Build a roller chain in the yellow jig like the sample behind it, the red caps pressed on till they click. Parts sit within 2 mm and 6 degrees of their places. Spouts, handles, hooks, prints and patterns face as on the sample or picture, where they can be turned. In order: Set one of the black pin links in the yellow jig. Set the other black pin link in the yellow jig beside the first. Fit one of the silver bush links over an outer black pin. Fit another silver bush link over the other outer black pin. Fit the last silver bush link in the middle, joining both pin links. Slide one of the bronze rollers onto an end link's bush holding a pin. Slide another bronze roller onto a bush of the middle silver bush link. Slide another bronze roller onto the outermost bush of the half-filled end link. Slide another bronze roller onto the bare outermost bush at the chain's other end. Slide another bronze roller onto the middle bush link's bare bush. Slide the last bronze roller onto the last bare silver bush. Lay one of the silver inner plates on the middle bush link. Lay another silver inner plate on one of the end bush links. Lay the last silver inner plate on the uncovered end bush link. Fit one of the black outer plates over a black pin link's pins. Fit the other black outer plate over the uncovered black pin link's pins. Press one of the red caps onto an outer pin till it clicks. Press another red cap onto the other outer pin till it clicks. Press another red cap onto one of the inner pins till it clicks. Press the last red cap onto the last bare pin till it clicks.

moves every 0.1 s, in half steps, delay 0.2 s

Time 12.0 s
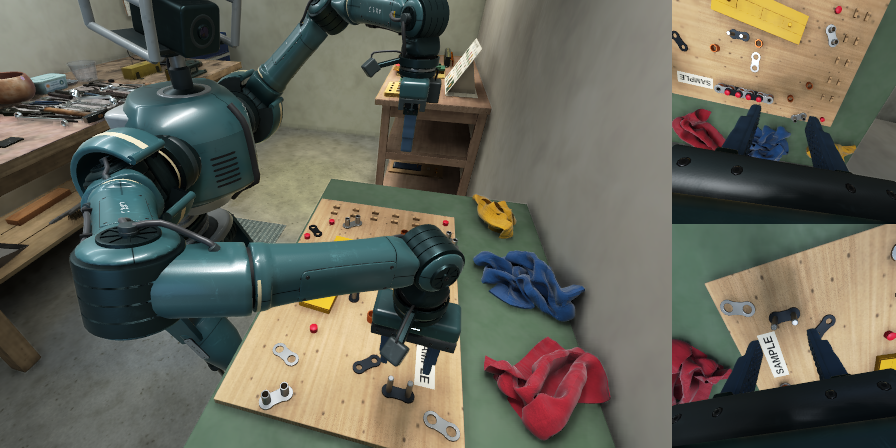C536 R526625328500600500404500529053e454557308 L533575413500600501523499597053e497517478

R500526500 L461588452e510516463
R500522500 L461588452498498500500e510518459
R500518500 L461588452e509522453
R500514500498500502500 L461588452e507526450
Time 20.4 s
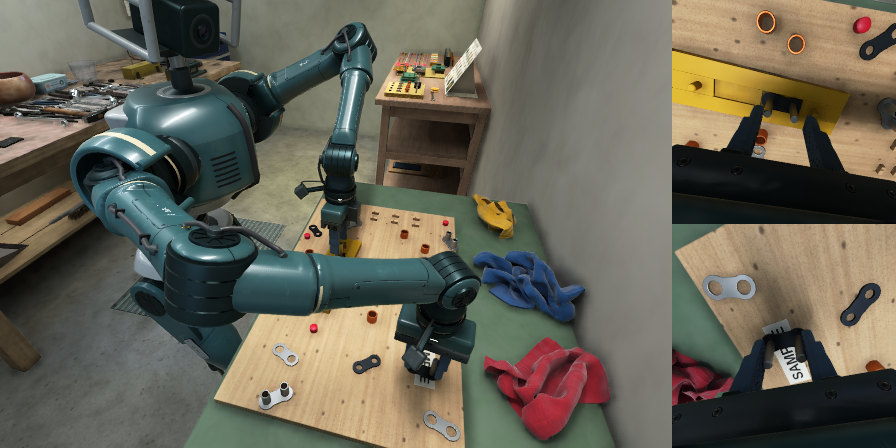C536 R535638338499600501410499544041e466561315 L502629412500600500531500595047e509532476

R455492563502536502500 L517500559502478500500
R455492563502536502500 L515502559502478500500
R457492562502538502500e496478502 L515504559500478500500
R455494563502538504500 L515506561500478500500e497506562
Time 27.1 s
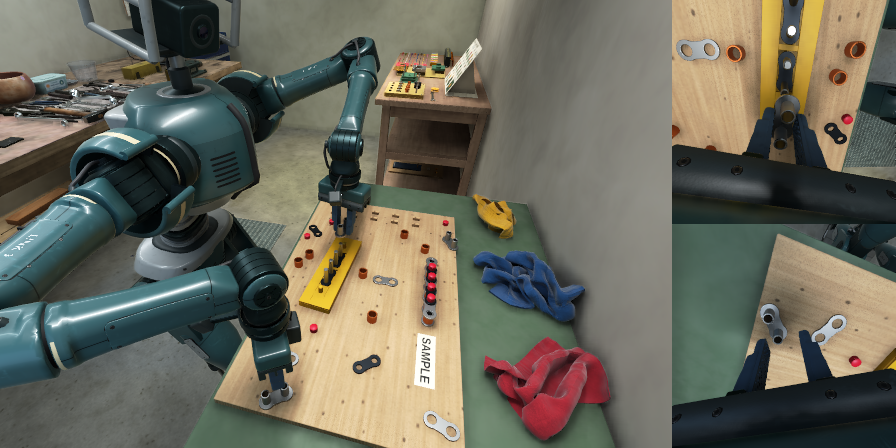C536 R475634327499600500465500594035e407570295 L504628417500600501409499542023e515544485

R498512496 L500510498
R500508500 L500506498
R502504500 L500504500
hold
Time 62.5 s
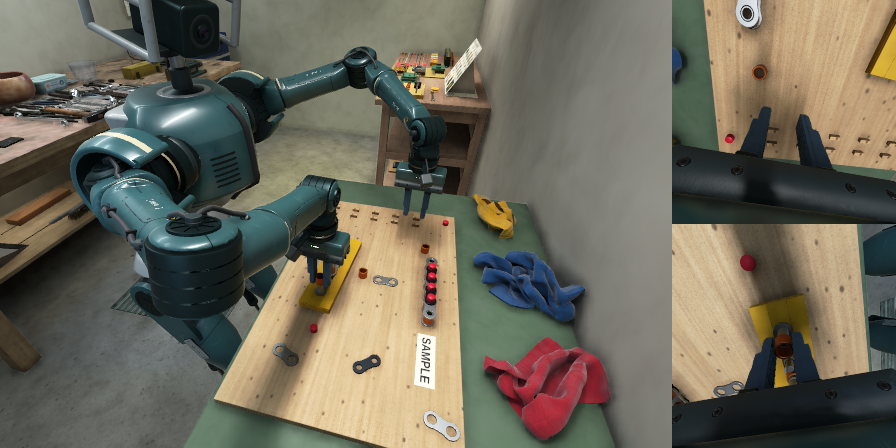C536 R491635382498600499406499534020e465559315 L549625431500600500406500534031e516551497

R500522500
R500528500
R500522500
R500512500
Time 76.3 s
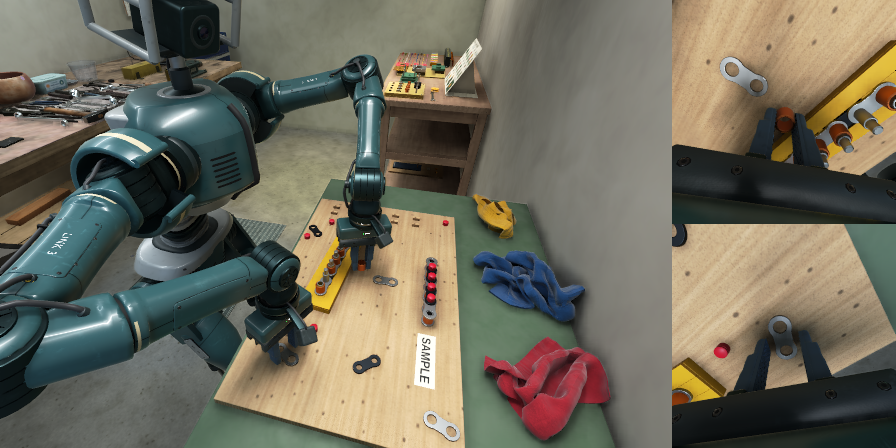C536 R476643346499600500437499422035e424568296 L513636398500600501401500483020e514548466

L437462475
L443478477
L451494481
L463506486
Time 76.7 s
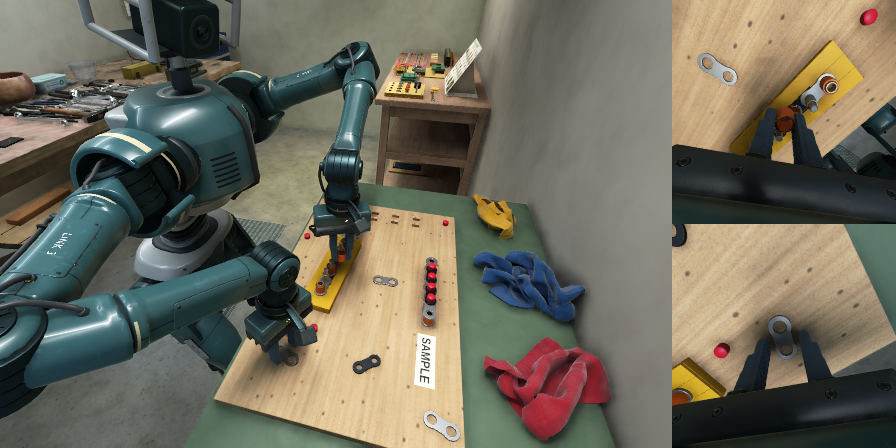C536 R476643346499600500437499422035e424568296 L500627393500600501401500483020e511542461

L479514491
L490518497
L496516498e498500492
L498510500
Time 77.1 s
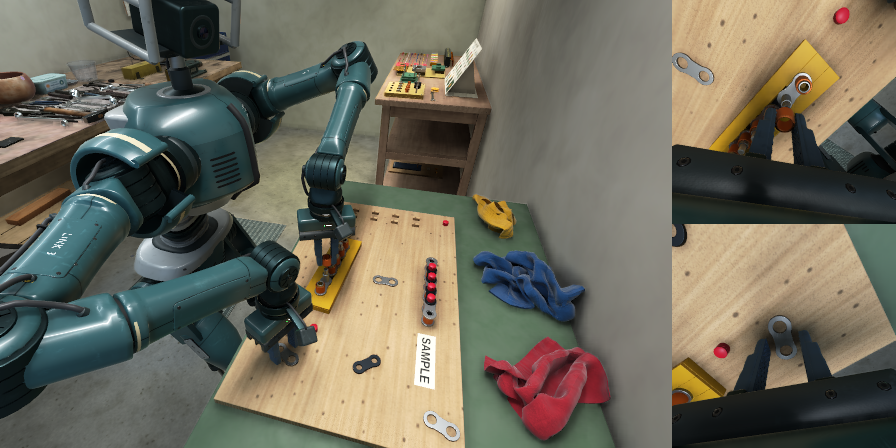C536 R476643346499600500437499422035e424568296 L494629391500600501401500483020e510543457

L500504500
hold
L502502500
hold
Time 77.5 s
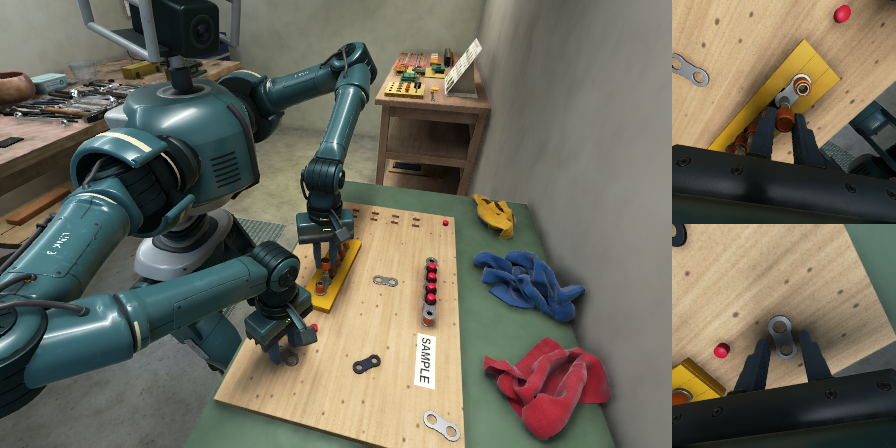C536 R476643346499600500437499422035e424568296 L494631391500600501401500483020e509543457

L500500500
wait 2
R500504500 L500502500
R502506502500498498500 L500506500500500502500
R502508502 L498516500
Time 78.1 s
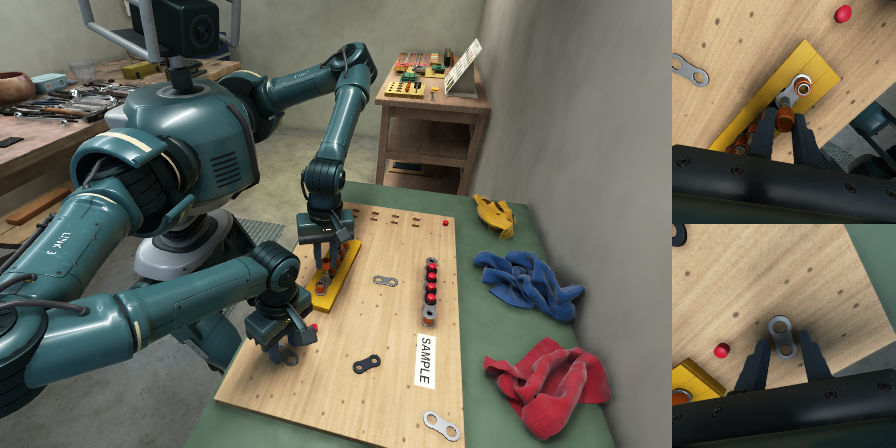C536 R476643346499600500437499422035e424568296 L494631391500600501401500483020e509543457

R500510500 L500522500
R500510500 L500518500
R500508500 L500512498
L500510500
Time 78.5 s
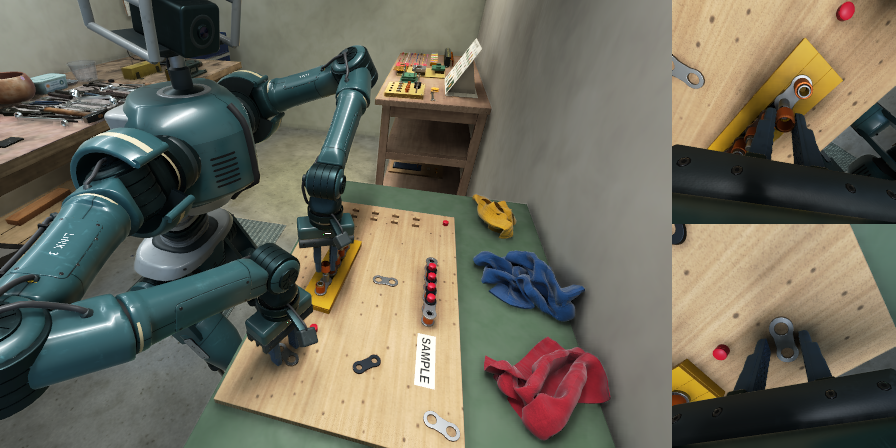C536 R476645346500600500438500422035e425568296 L494634391499600501401499483020e510545456

L500514500
L500522500
L500528500
L500522500
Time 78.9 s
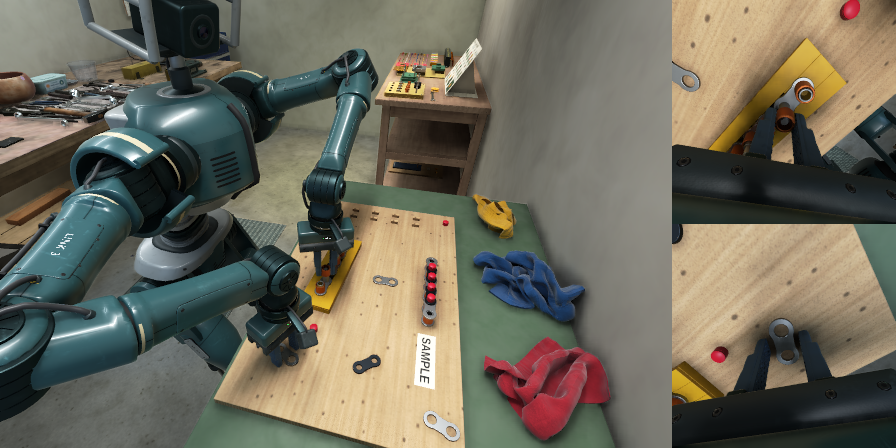C536 R476646346500600500438500422035e425568296 L494637391499600501401499483020e510547455

L500512500
hold
L500502500
hold
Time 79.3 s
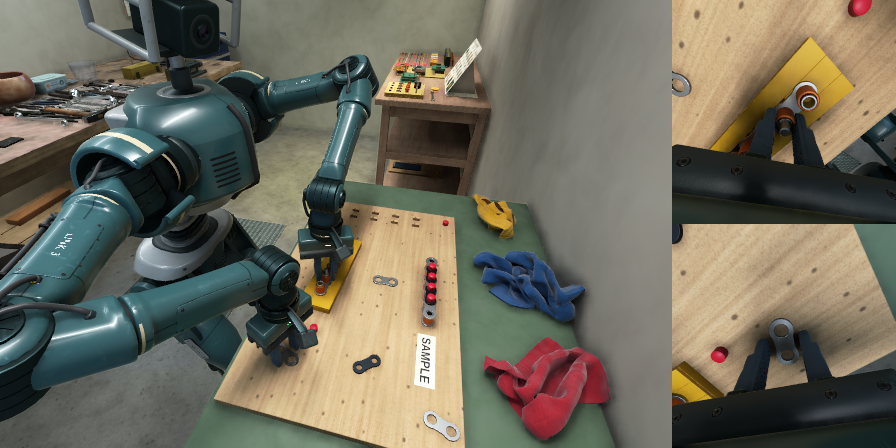C536 R476646346500600500438500422035e425568296 L494641391499600501401499483020e511548454

hold
R500502500500500502466 L500500500500500500510
L500500500500500500506
R500502500500500500500
hold
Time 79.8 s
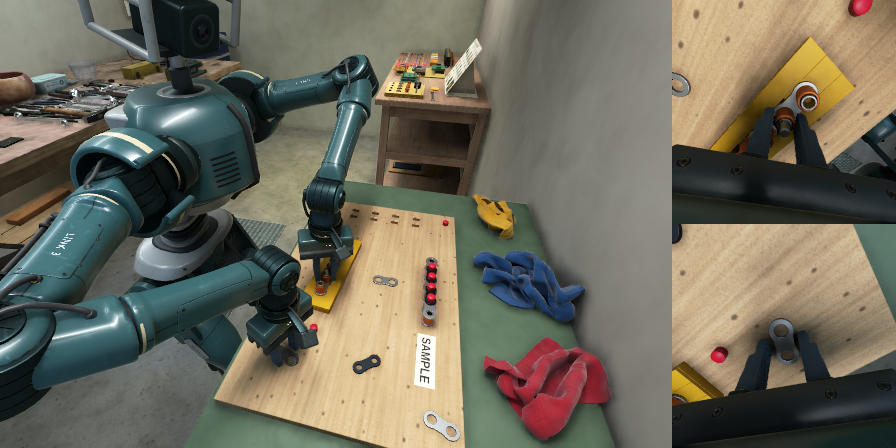C536 R476646346499600500438499422024e425568296 L494641391499600501401499483026e510548454

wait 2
R498496498500504500500 L500494500
R500486500500510500500 L500480500
R505474512500518500500 L502456500500494500500
R512464531500528500500 L506432502500486500500
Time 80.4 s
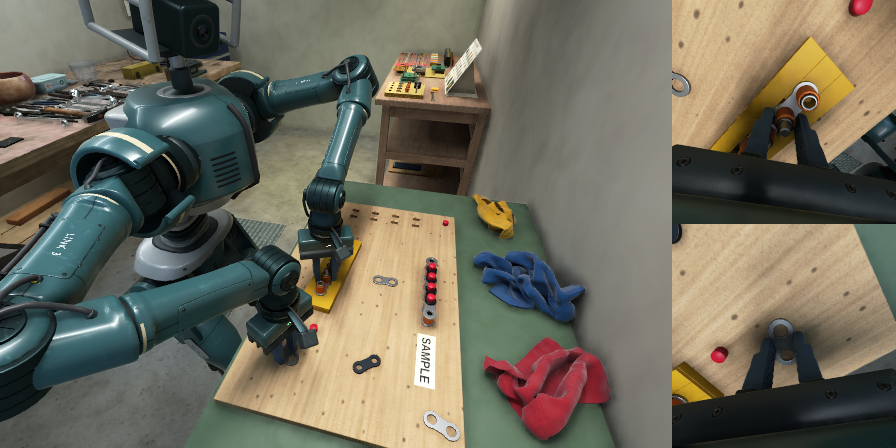C536 R476645346499600500436499423023e425568296 L494640391499600501401499483026e510548455

R521462547498534500500 L525420509500478500500
R525464561500534500500 L551426519500472500500
R530468570500534500500e582470526 L576442526500468500509
R530472574500536500500e586470533 L590462529500466500500
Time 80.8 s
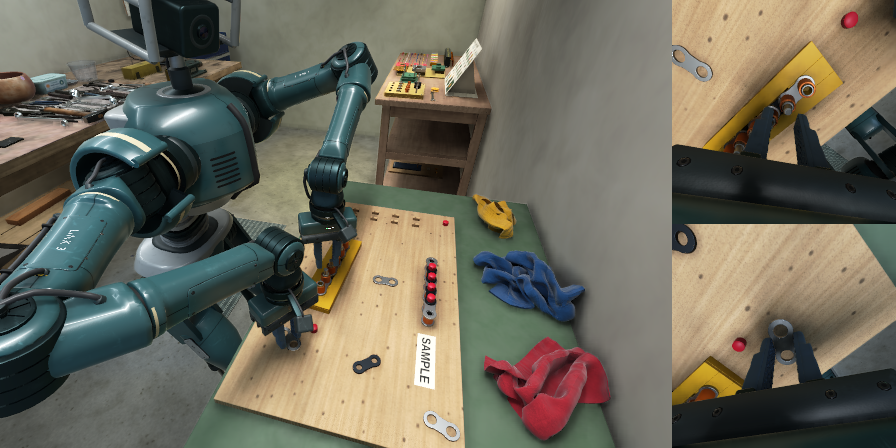C536 R479638353499600499421499438023e435565298 L498626392499600501404499472026e510540462

R530476576500536500500e586470541 L598478533500464500500
R530480576502536500500 L600490535500464500500
R532478576502536498500 L596500533500466498500
R530480574500536500500 L590506531500466498500
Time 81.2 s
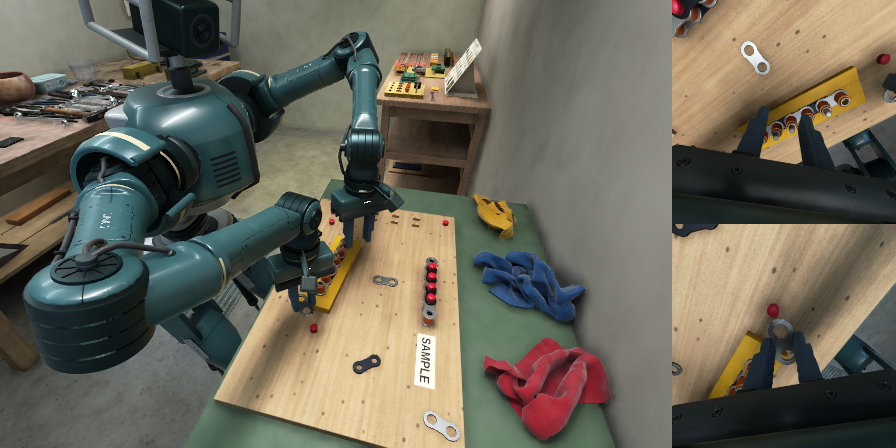C536 R485633369499600499408499460023e453558307 L517618399499600500415499448035e512540471

R530480574500536500500 L576510526500466500500
R530484572502534500500 L561514521500466500500
R526488567502534500500 L545516516500466498500e502504498
R523492557500536500500 L529518508500466498500
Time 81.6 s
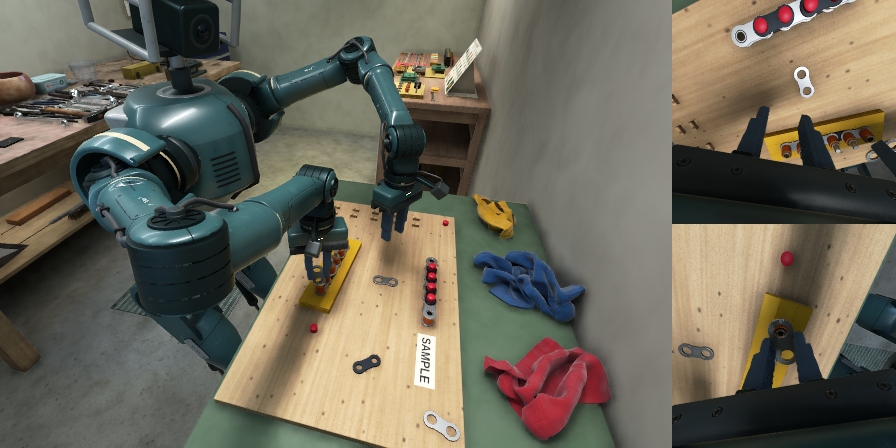C536 R492628385499600499401499486023e468555318 L535620405499600500430499428035e514543474

R521496549500536498500 L514518503500474498500
R516502539500536498500 L506518502500486500500
R512508529500536500500e520494529 L502510500500496500500
R509514520500534500500 L500504500
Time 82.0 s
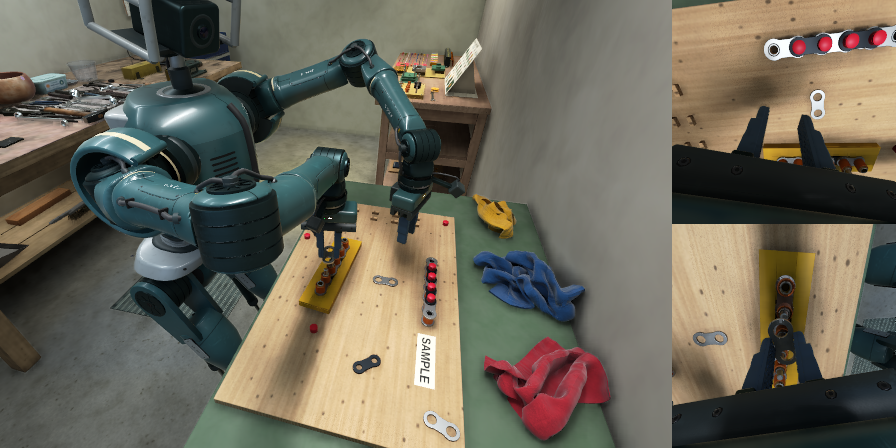C536 R496627397499600499401500512023e476554328 L540624407500600500447500415035e514544473

R507514510500526500500
R502514504500514500500 L500500500
R500510502
hold
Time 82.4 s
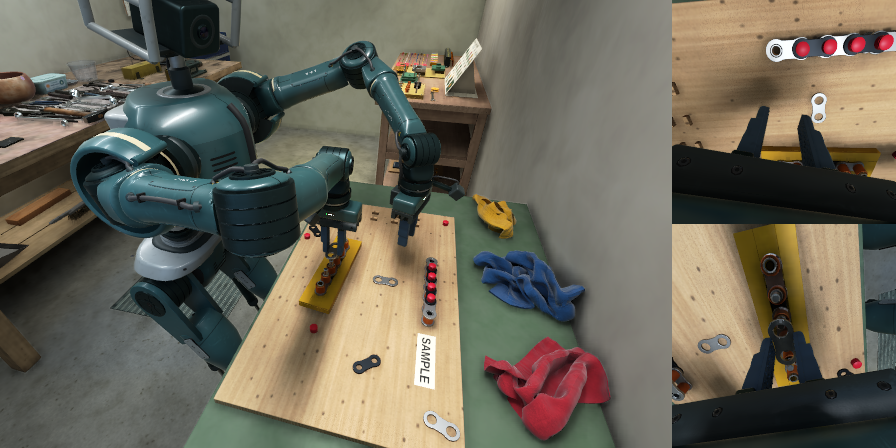C536 R498630401499600499406499533023e478554331 L540625407500600500448500415035e514544473

R500502500
hold
hold
hold
R500502500502500500500
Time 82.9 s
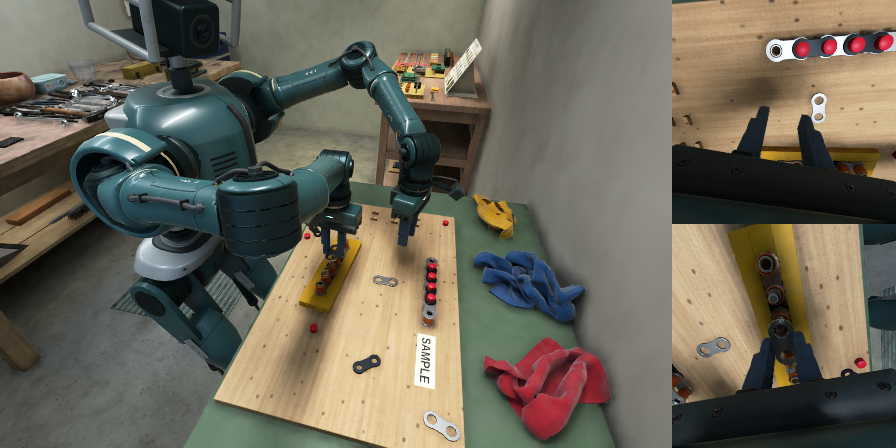C536 R498631401499600499406500534023e478555332 L540625407500600500448500415035e514544473

R500506498504502498500
R500516498
R500522500
R500520500
R500512500
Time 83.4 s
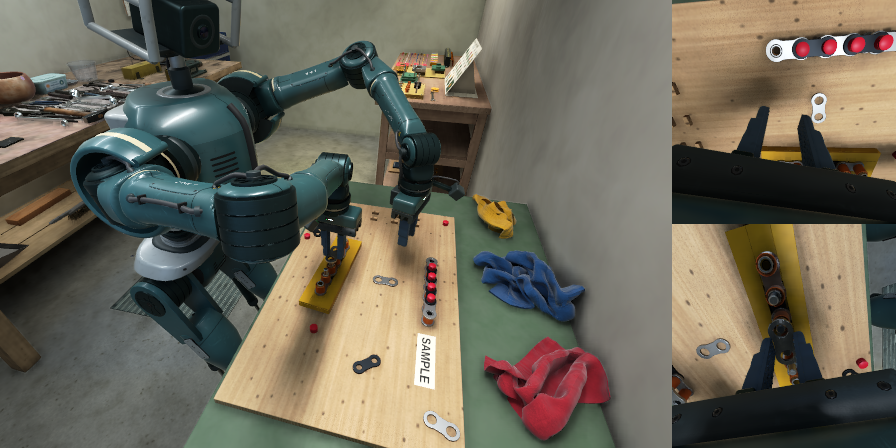C536 R498633401500600501406500534023e478557331 L540625407500600500448500415035e514544473

R500510500
R500510500
R500508500
hold
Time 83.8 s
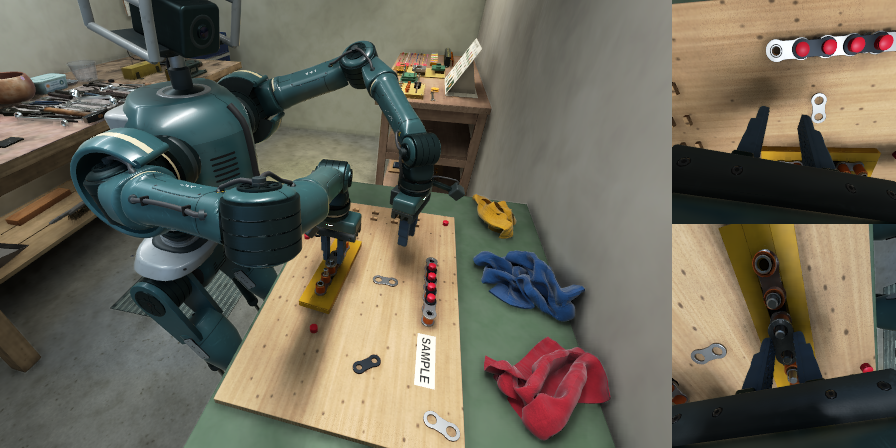C536 R498636401500600501406500534023e479558331 L540625407500600500448500415035e514544473

hold
R500502500500500500510
R500502500500500500507
hold
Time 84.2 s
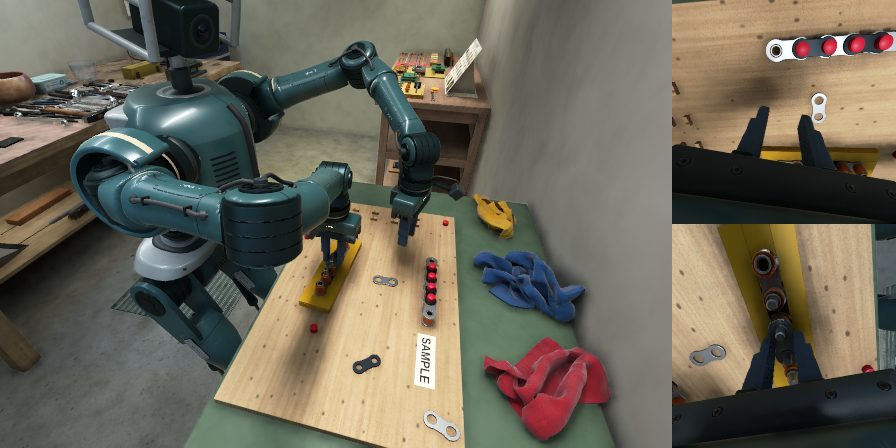C536 R498636401500600500406500534026e479558331 L540625407500600500448500415035e514544473

L500500500
R500492500
R500478500500498500500
R502456494500490500500
R503434484500478500500
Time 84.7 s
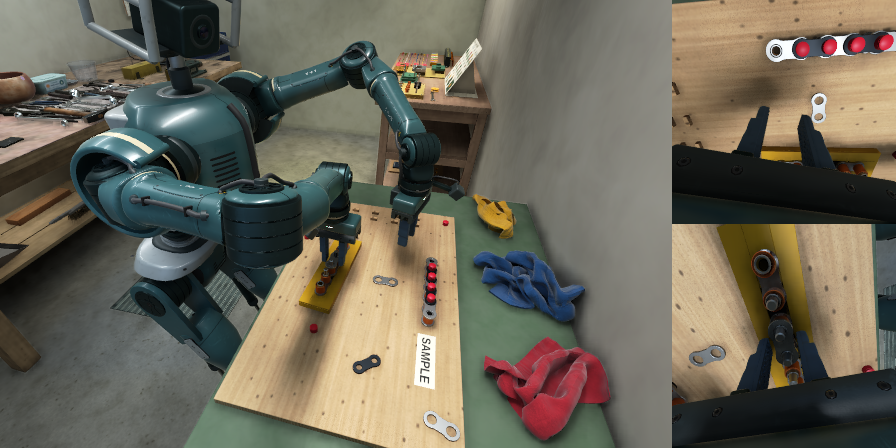C536 R498636401500600501406500534030e478557331 L540625407500600500448500415035e514544473

R510424463500472500500
R519430439500470500500
R528446418500472500505e449484449
R533468406500472500500e449498449
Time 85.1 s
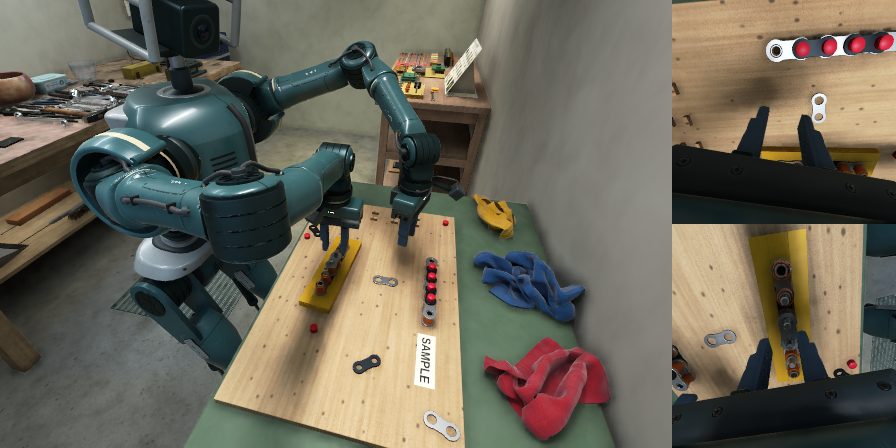C536 R500622395500600501402500519030e472552324 L540625407500600500448500415035e514544473

R537484400498470500500e451510451
R538496396498470500500e456516456
R541500398498470500500 L500502498500498500500
R545500397500470500500 L498504496500494500500
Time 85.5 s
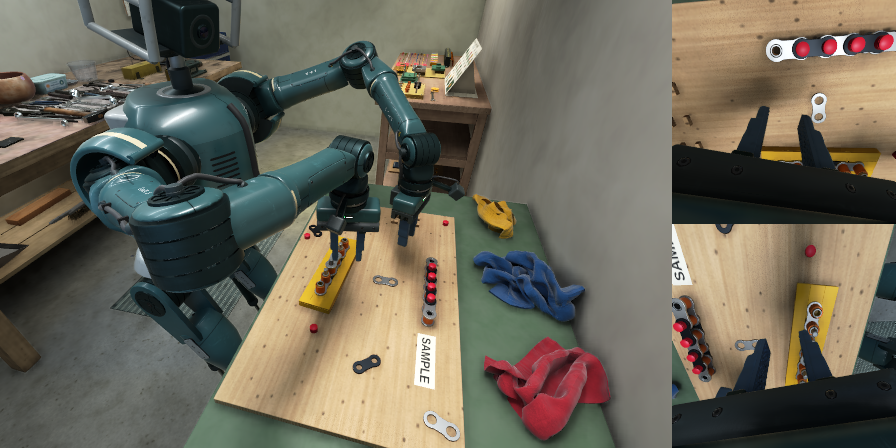C536 R507615375500600501400500498035e461553313 L540625407500600500448500415035e514545473

R547500401500470500500 L494508492500490500500
R551500403498470500500 L487512489500488500500
R553500407498470500500 L483518483500488500500
R555500407498470498500 L479524477500490500500
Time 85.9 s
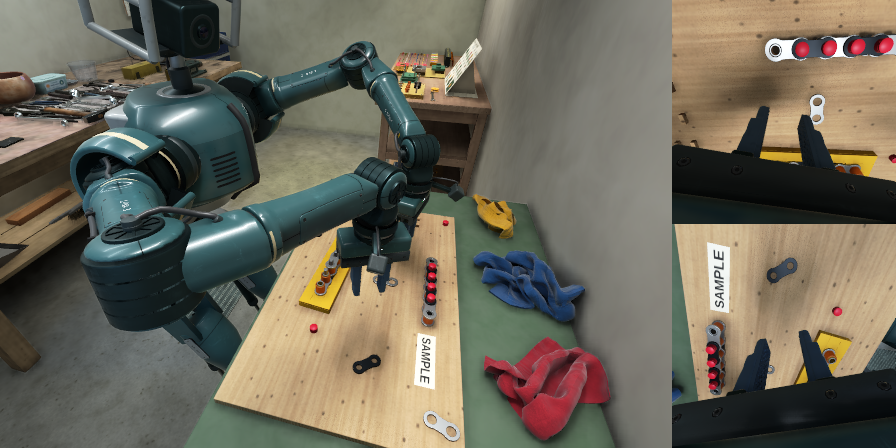C536 R517616354499600501403499476035e456557309 L539626406500600500452500412035e514545472

R557504407500470498500 L477528473502490500500
R559510409500470500500e521506513 L474532471502490502500
R559526415498470500500 L474532471500488502500
R556544425498470498500 L479528477498488500500
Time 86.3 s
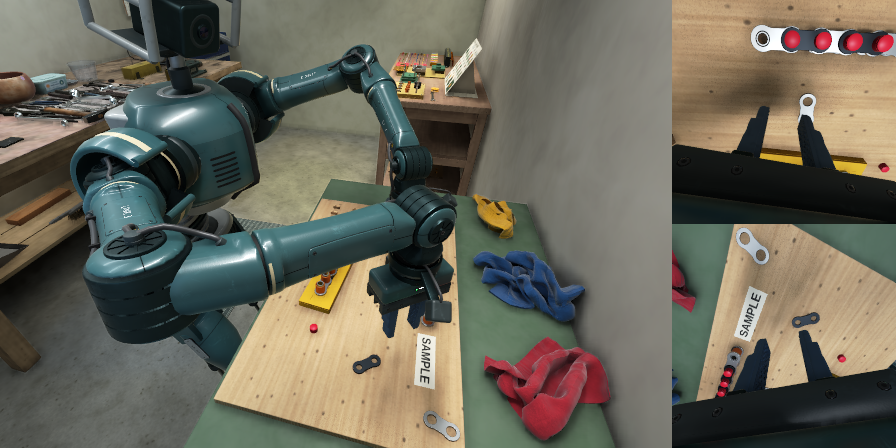C536 R528616334499600501410499456035e458559310 L535631401500600501459501409035e514547466

R547564437498470498500 L483526483500490500500
R536578454498470498500 L487524485500490500500
R525578473498470498500 L489522489500488500500
R513568485500470500500 L492520492500488500500
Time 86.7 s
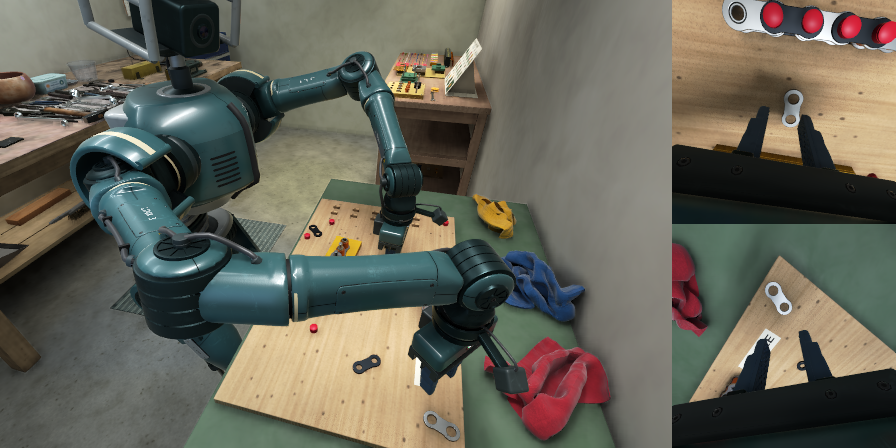C536 R539626318499600500422499438035e465566314 L530637396499600501467500406035e514550461

R508554494500470500500 L494518494500490500500
R504538498500470498500 L498516496500490500500
R502526502498476498500 L498514498500492500500
R500518502 L500512498
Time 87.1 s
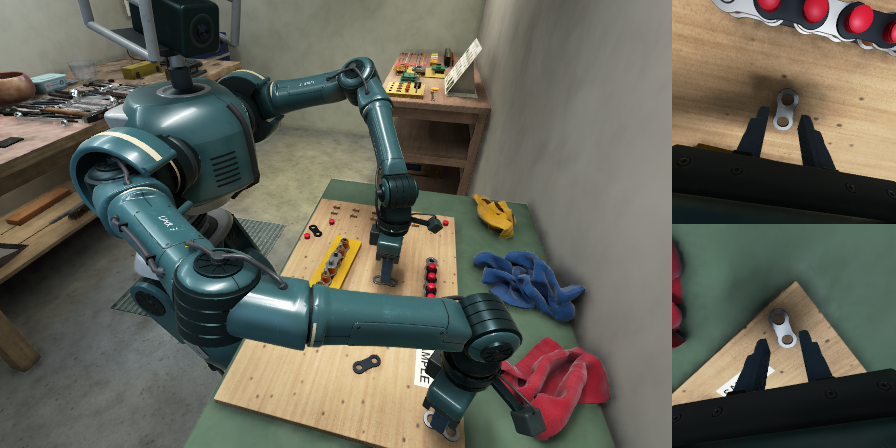C536 R542640315498600500437499422035e468572316 L529641394500600500475500403035e513551459

R500514502 L500508500
R500508500 L500504500
L500502500
hold
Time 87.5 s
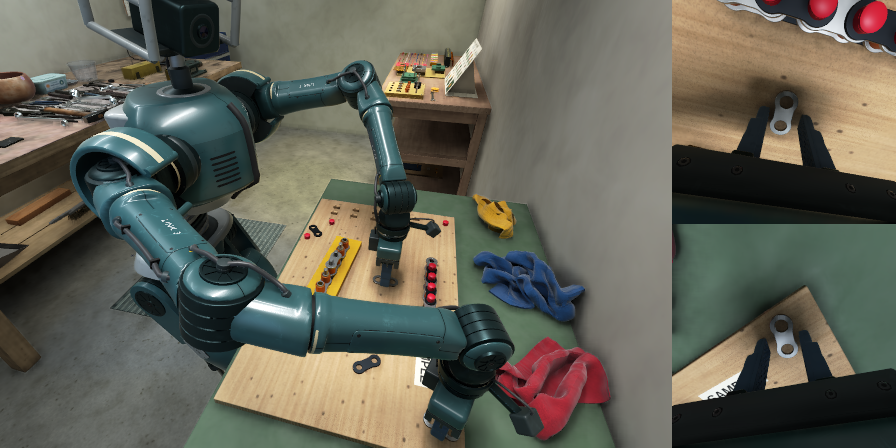C536 R542644315499600499444499417035e468574316 L529643394500600501477500403035e513552458

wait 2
L500502500
L500506502500498500500
L500510502
L500512500
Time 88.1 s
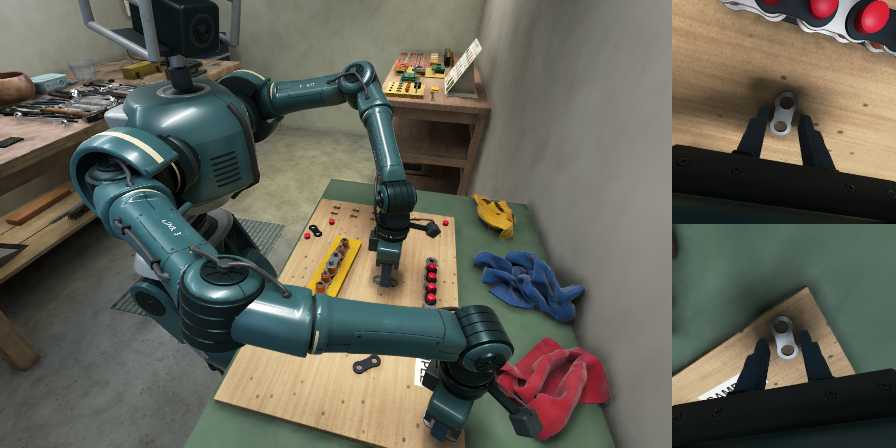C536 R542644315499600499443499418035e468574316 L529644394500600500477500403035e513553458

L500510500
L500506500
hold
L500502500
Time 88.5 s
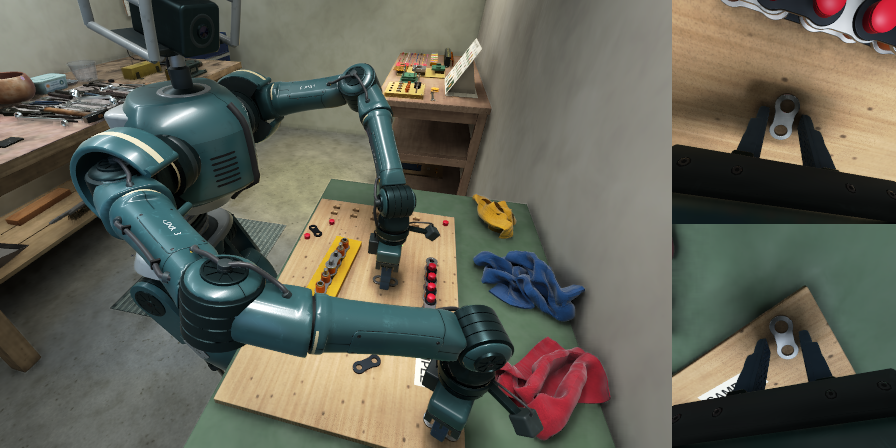C536 R542644315499600499443499418035e468574316 L529646394500600500478500402035e514554458

hold
hold
L500502500500500500465
hold
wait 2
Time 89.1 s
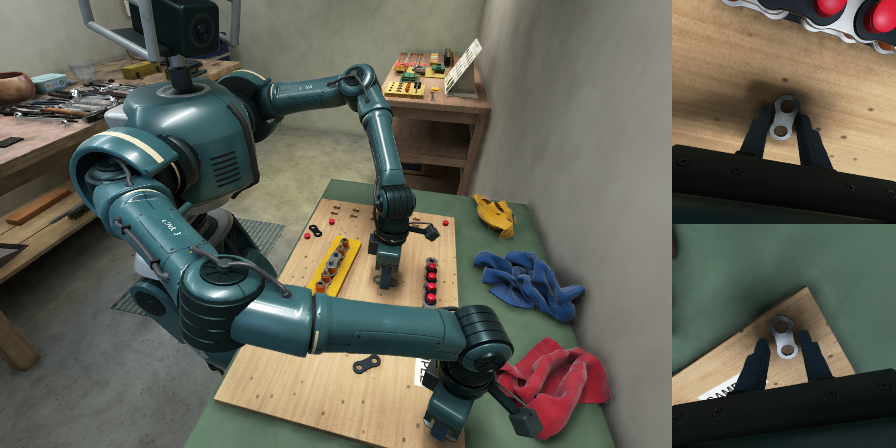C536 R542644315499600499443499418035e468574316 L529646394500600501478501402024e514554458

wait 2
L500498500500504500500
L500492500500510500500
L500484502500520500500
L496478504500530500500
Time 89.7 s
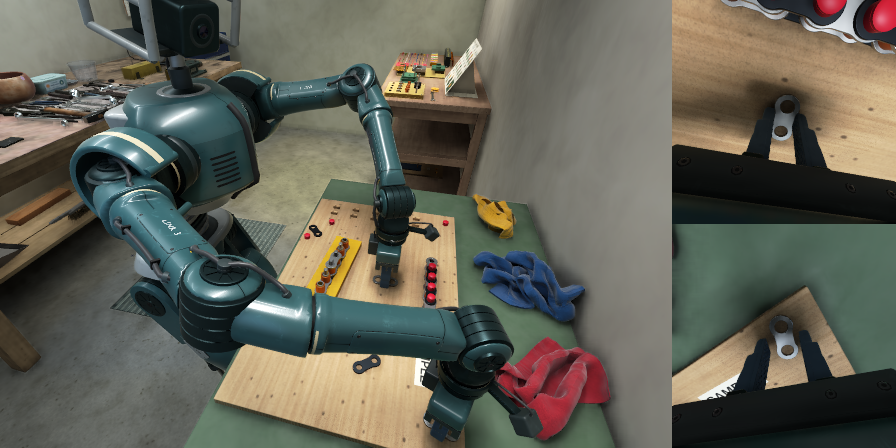C536 R542644315499600499443499418035e468574316 L529646394500600501476501403023e514554458

L490474509500536500500
L485474513500536500500
L481472517500536500500
L477472521500536502500
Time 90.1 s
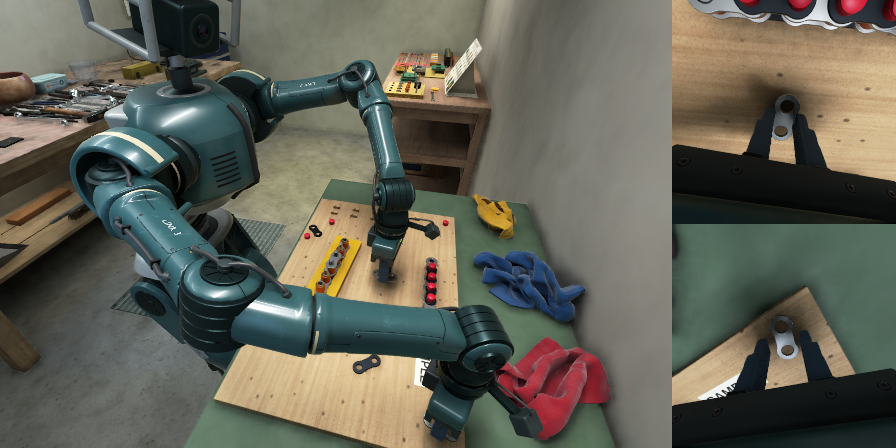C536 R542644315499600499443499418035e468574316 L527641395500600501455500411023e514551461

L473474523500536502500
L471476524500538500500
L469478526500538500500
L469478528500536500500
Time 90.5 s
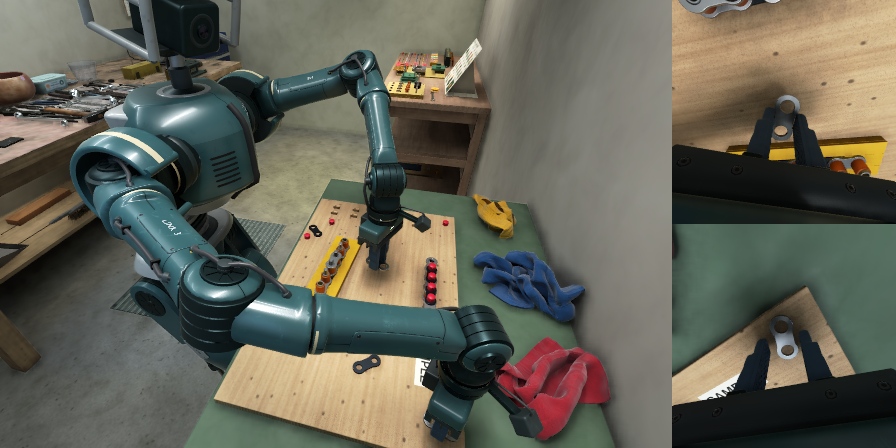C536 R542644315499600499443499418035e468574316 L522636400499600500433500426023e514546468

L469480528500536500500e495478526
L469482528500536500500
L471484526502536502500
L473484523502536502500
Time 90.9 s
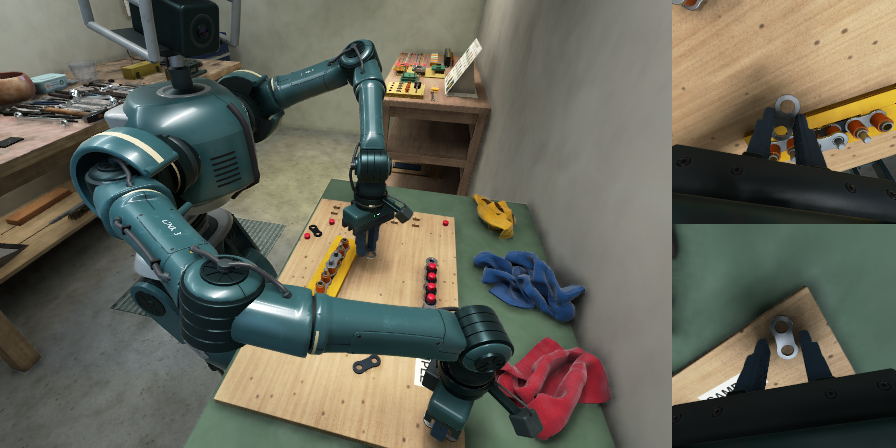C536 R542644315499600499443499418035e468574316 L516631406500600500415500447023e513542474

L475488521500536500500
L477490521500536500500
L479492519500538500500
L481496517500538500500
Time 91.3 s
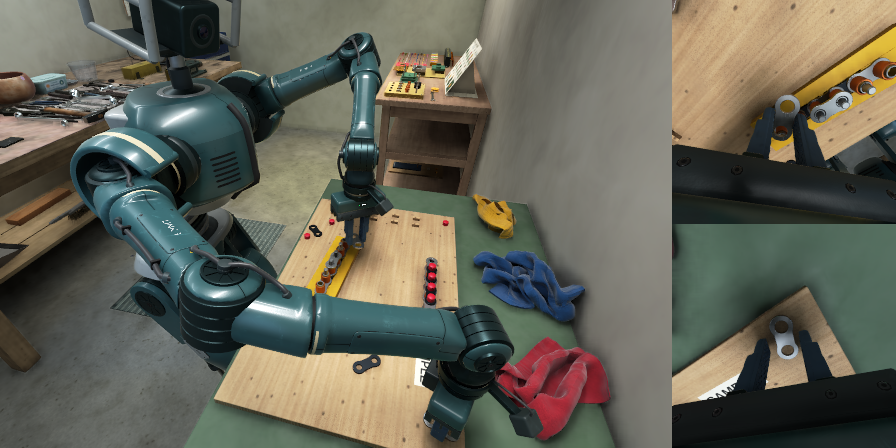C536 R542644315499600499443499418035e468574316 L510628411500600501404500471023e513540479

L483498515500536500500
L485500513500536502500
L487504511500536502500
L490506509500536500500e500502504
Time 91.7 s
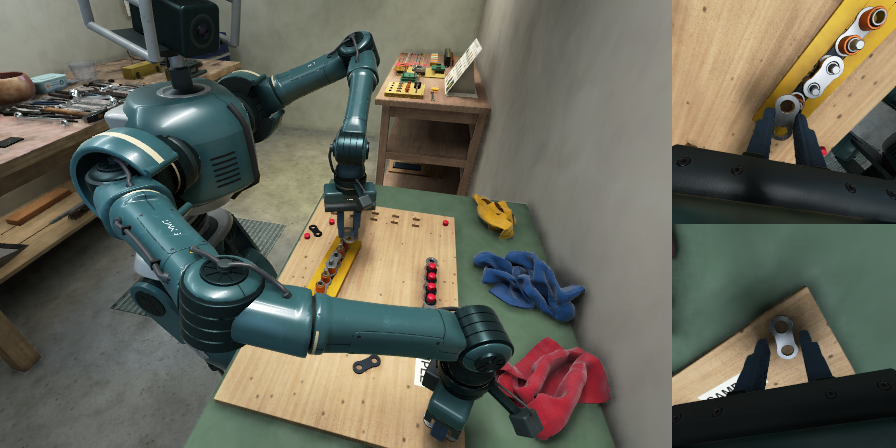C536 R542644315499600499443499418035e468574316 L506627414500600501400500498023e514541482

L492508506500536500500
L496508504500536500500
L498510502500528500500
L498512502500514500500
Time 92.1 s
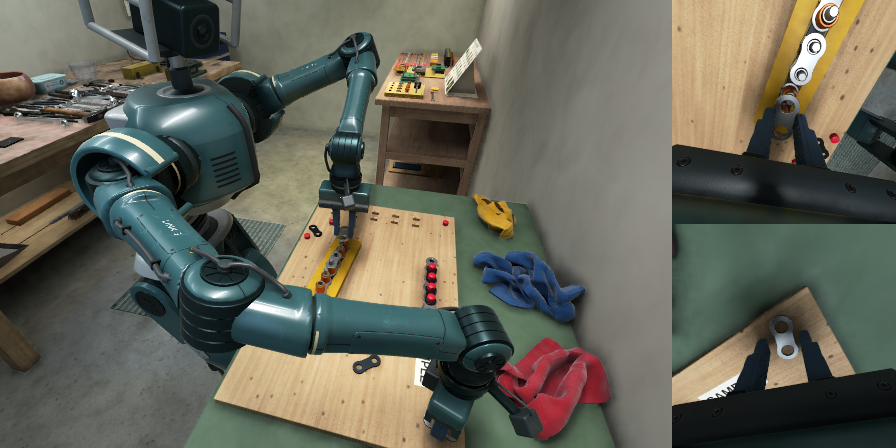C536 R542644315499600499443499418035e468574316 L504628416499600501403499525023e514542483

L498510500
hold
hold
hold
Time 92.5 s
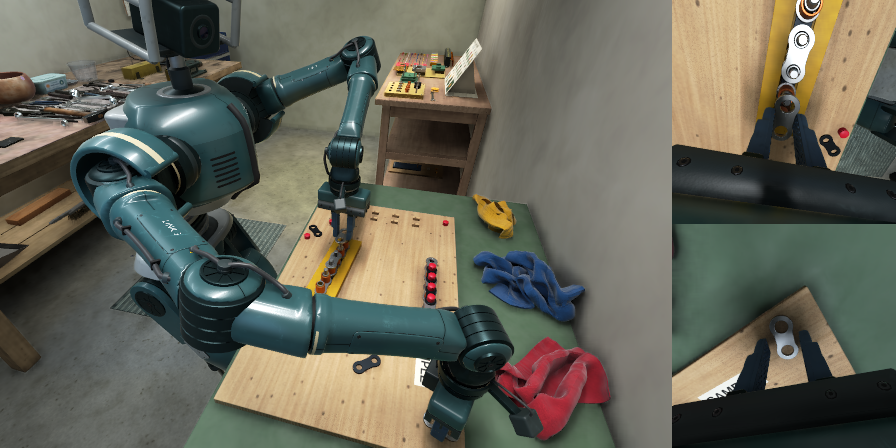C536 R542644315499600499443499418035e468574316 L504631416499600501406499535023e515543483

R500504500500498500500 L502504500500498500500
R500508500 L502510500
R500510500 L500518500500498500500
R500510500 L500522500
R500510498 L500520500
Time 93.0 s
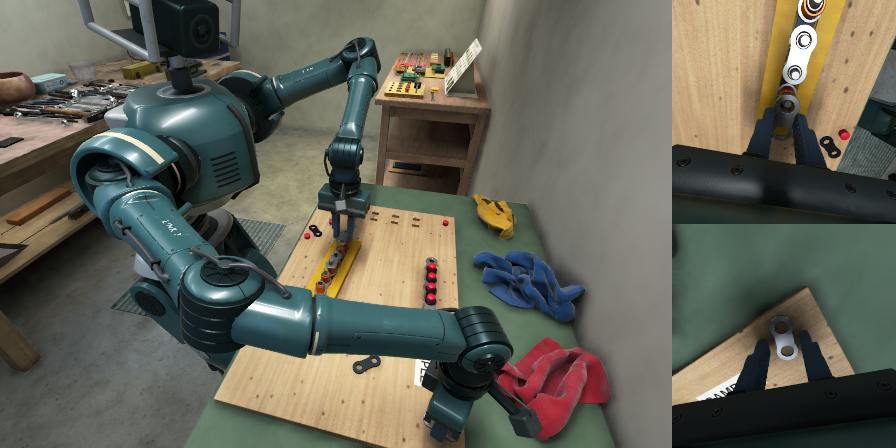C536 R542645315499600499444499417035e468574316 L504632416499600501406499534023e515544483

R500508498 L500512500
R500504500 L500510500
L500510500
L500508500
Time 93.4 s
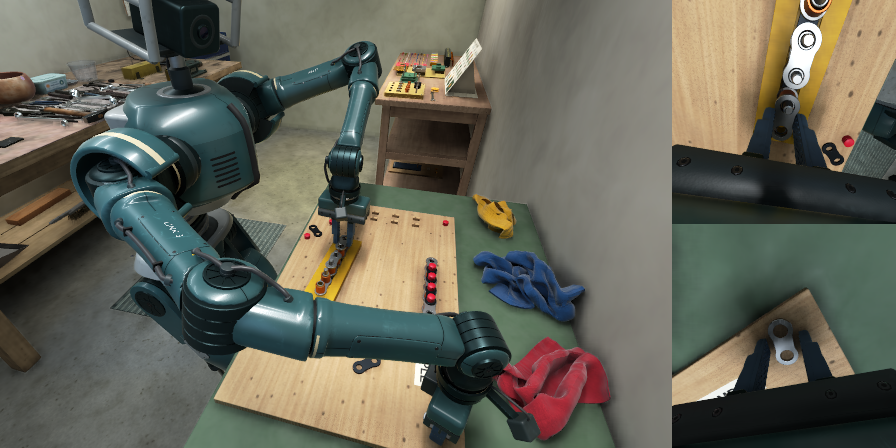C536 R542646315499600499444499417035e468575316 L504635416499600501406499533023e516546482

hold
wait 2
R500502500500500500465 L500504500500500500510
L500504500500500500507
hold
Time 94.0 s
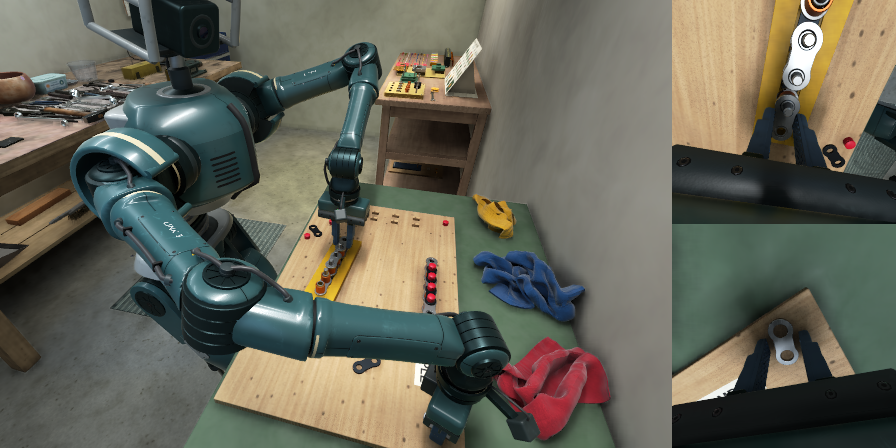C536 R542646315499600499444499417033e468575316 L504636416499600501406499533023e516546482

hold
R498500500 L500498500
R496490502500506500500 L500488500500498500500
R492476508500516500500 L498478502500496500500
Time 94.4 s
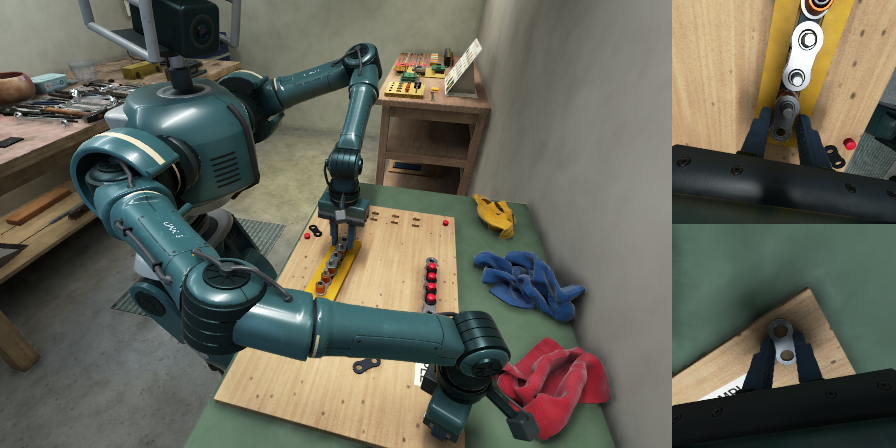C536 R542646315499600499444499417023e468575316 L504637416499600501406499533030e516547481

R480462531500526500500 L492472508500488500500
R463456556500532500500 L487474519500480500500
R448460575502536502500e462464472 L480482531500476500500
R440468583502538502500 L472494540500474500497
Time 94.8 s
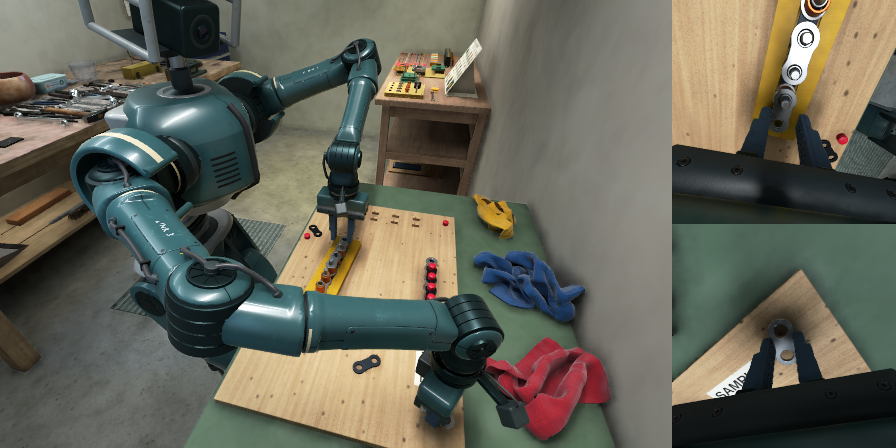C536 R537640322500600499431499428023e464571312 L503632418499600501403499525030e515543484

R439476589500538502500 L468504544500474500500e492482529
R439480591500538500500 L468508546500476500500e491484527
R439480589502538500500 L468512546500476500500e491488523
R437480592502538502500 L468514544500476502500
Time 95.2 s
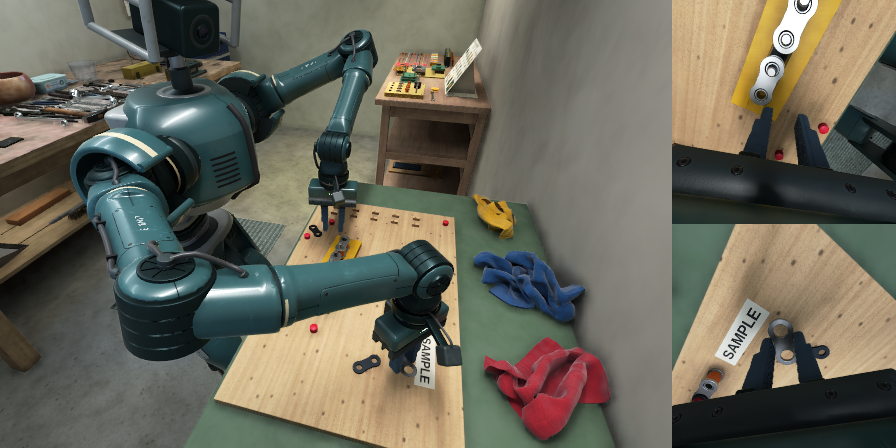C536 R525634340500600499414499449023e458565308 L496632427500600500400500507027e513540491

R437480592500538502500 L470516540500476502500
R439480591500538500500 L474518535500476500500
R439482591502540500500 L478518531502476500500
R439482589502540502500 L481516527502476500500
